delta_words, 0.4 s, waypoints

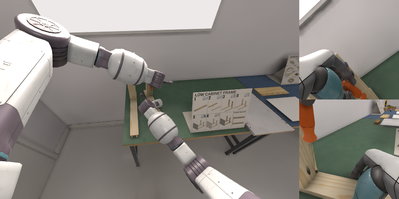R 39 718 626, -19 84 51, 94 0 34, 34, tips 22 20 153, 22 94 155, 9 55 79. L 17 514 669, -13 94 33, 9 34 -94, 8, tips 15 -47 151, 37 -76 155, 8 -75 155. Base. Head 2 46. Camera 1538, 0 72 70, 100 0 0

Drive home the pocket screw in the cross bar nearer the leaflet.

R down 1 tipaway 0 close 15t502529494i504472493m500499501 L left 4 up 23 near 23 tipaway 3 ccw 22 tipright 11 close 7t500481493i494517493m501511496 B500500500
